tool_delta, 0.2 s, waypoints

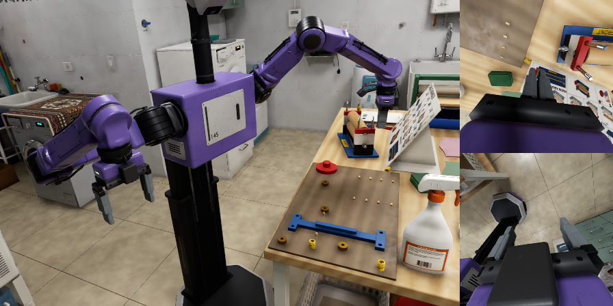R -261 391 609, 0 100 0, -68 0 -73, 94. L 555 470 1186, -1 100 0, 26 0 97, 7. Base. Camera 661, -4 42 91, 100 9 0

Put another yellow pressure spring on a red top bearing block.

R500500500 L498488503500506515501 B500500500
